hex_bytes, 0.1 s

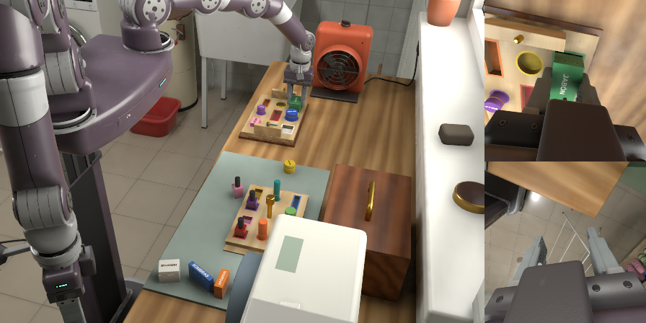R -267 660 488, 0 100 0, 30 0 -95, 60. L 200 819 1468, -1 100 0, 96 1 -28, 37. Base. Camera 1722, 1 60 80, 100 -1 0

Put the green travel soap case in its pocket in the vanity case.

8008008008008008005C9804803830800800800FEB800800800
